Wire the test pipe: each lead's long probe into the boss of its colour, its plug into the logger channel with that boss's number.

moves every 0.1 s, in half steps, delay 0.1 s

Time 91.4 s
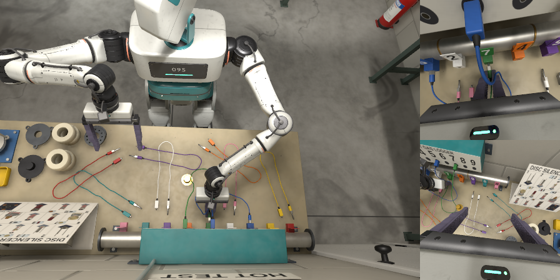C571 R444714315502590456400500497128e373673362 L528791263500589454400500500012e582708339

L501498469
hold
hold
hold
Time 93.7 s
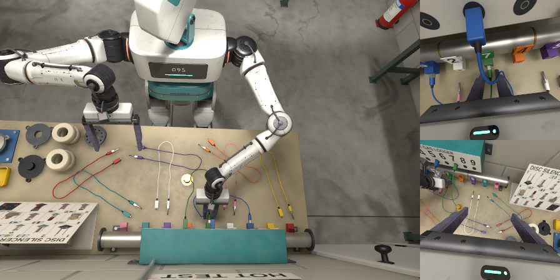C571 R444714314502590457400500497128e373673362 L528790261500588452400500500029e583709339

L499450528e521466507
L500448533
L501460534502506499500
L501476534502516499500
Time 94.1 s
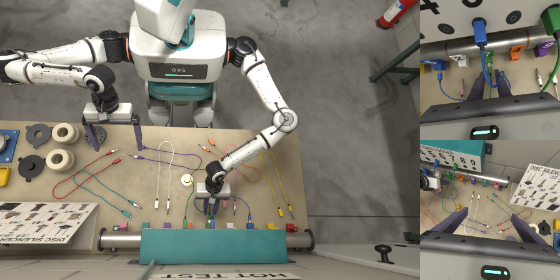C571 R444714314502590457400500497128e373673362 L528781267500587452400500500029e588703340

L501490534501524502500
L504500538501532502500
L505502539500536500500
L503504540500536500500
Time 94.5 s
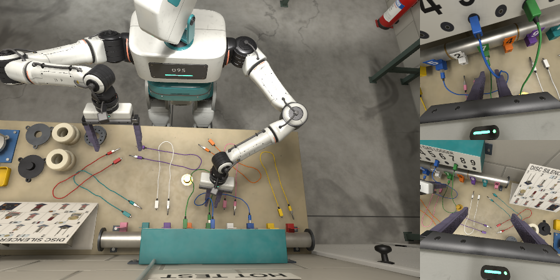C571 R444714314502590457400500497128e373673362 L528778275492588453402500517029e596701345

L503504540500536500500
L505504542502538499500e535492529
L505504542502538499500e533490530
L503502540501536502500
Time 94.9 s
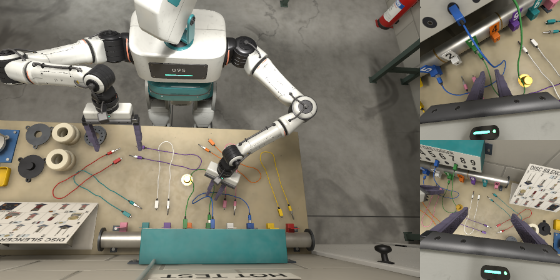C571 R444714314502590457400500497128e373673362 L529779284479588457410501544029e604701352

L503502540501536502500
L503504540500536500500
L503504540500538500500
L505504542502538499500
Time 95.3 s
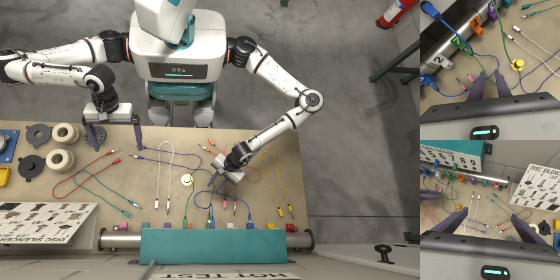C571 R444714314502590457400500497128e373673362 L530779293468588464426500567029e611700359

L503502540500536500500
L503502540500536500500
L505502542500538500500
L505504542500538500500
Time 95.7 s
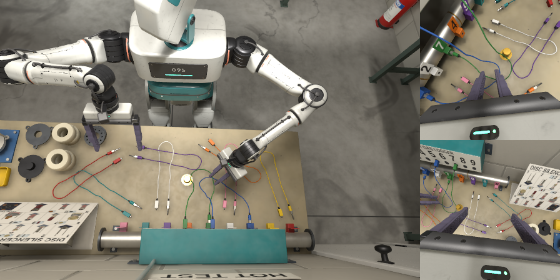C571 R444714314502590457400500497128e373673362 L531780302459588475448500585029e615701365

L503504540500538500500
L503502540502536499500e507496509
L503502540500536500500
L503502540500538500500
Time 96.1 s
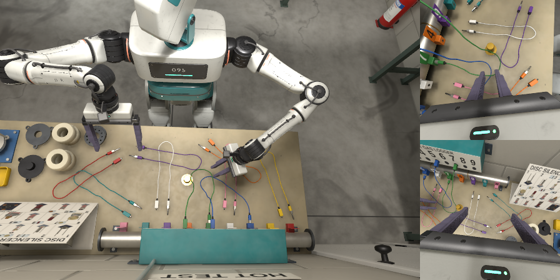C571 R444714314502590457400500497128e373673362 L532781311454588487474500596029e617701368

L505504542500538500500
L505504539500536500500
L503504540500536500500
L503502540502538499500
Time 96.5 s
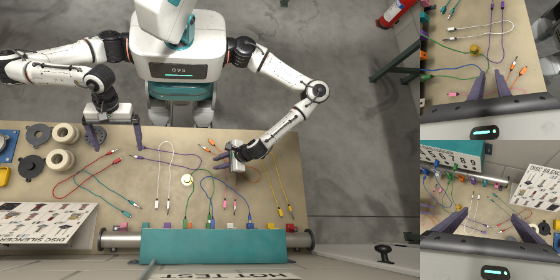C571 R444714314502590457400500497128e373673362 L533781320452588500502500600029e618703370

L505502542502538499500
L503502540500536500500
L503502540500536500500e498494494
L502504539500536500500
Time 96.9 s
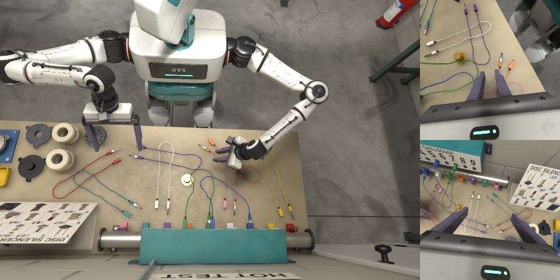C571 R444714314502590457400500497128e373673362 L534782329454588514529500596029e618704369

L497508535500528500500
L488518530500518500500
L483524521500510500500
L484520512
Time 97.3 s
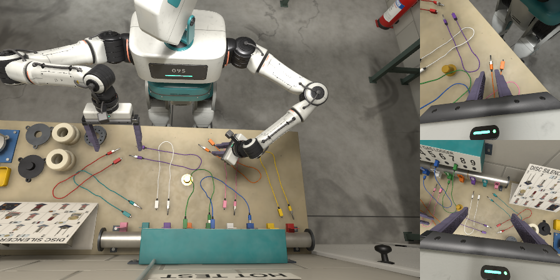C571 R444714314502590457400500497128e373674362 L533784337458588523549501587029e617704368

L489514509
L492510506
hold
L497502500
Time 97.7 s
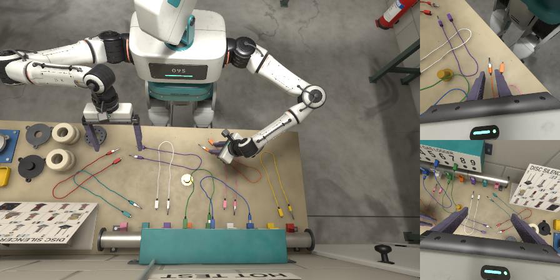C571 R444714314502590457400500497128e373674362 L531787339458588524551500586029e616705366

hold
hold
hold
L494520505500502500500
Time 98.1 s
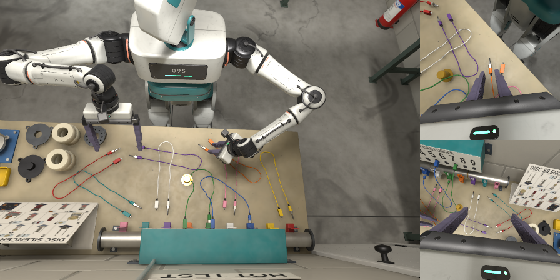C571 R444714314502590457400500497128e373674362 L530788339458588524550500586029e616705366

L485542509
L480556510502502499500
L483560511
L488552507
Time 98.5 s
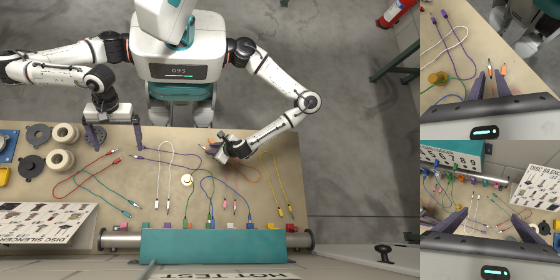C571 R444714314502590457400500497128e373674362 L527797341459588525552499585029e613709363

L495536504e491508492
L498518501e495504496
Le500500500
hold
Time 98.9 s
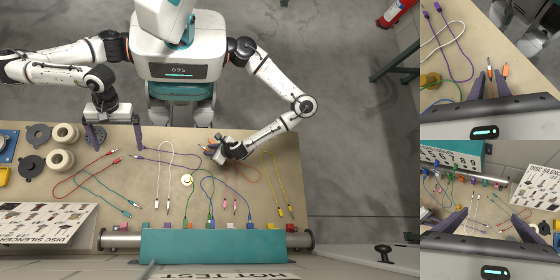C571 R444714314501590457400500497128e373673362 L526804342459588525552499586029e611712361

L500500500500502500471
hold
hold
hold
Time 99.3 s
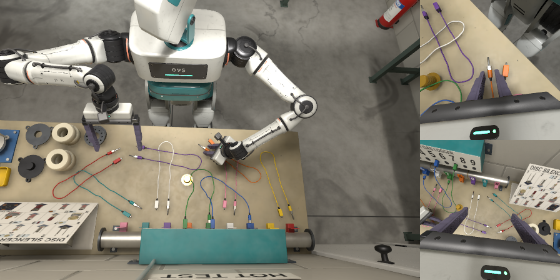C571 R444714314502590457400500497128e373673362 L526804342459588526552500585029e611712360

hold
hold
hold
hold
L500474500500500500506
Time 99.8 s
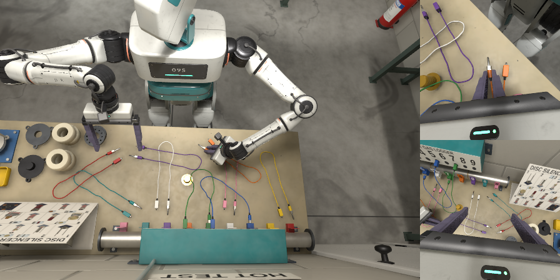C571 R444714314502590457400500497128e373673362 L526804342459588526552499585012e611712360

L500446500500498500500
L498426494500494500500
L496418488500488500500
L493432478500476500500
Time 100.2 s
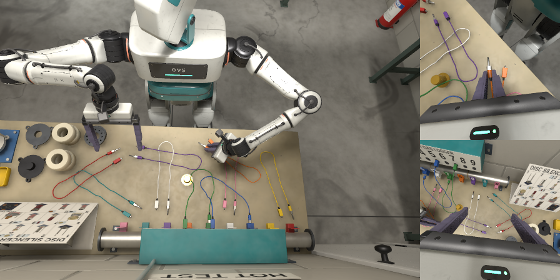C571 R444714314502590457400500497128e373673362 L526791341459588524549500587012e613708362

L490454470501466502500e507478509
L487470464501464502500e502482503
L487476464500464500500
L487480464500462500500
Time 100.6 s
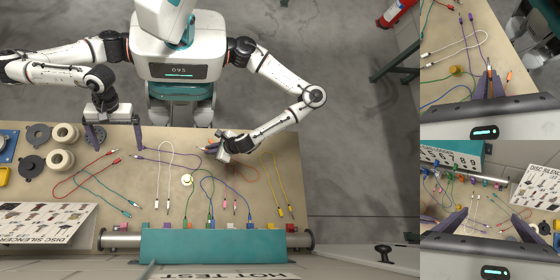C571 R444714314502590457400500497128e373673362 L523781334454588513527499596012e615703365

L489482463500462500500
L488482461498464501500
L486484463498464501500
L486488463500462500500
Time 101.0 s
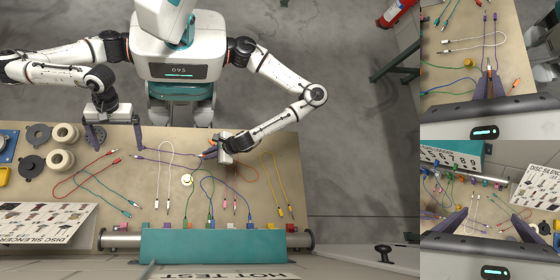C571 R444714314502590457400500497128e373673362 L520777326452588499498500600012e615701365

L488490461500462500500
L488492461500462500500e488488484
L487494460500462500500e483484478
L487498460500462500500e483494478
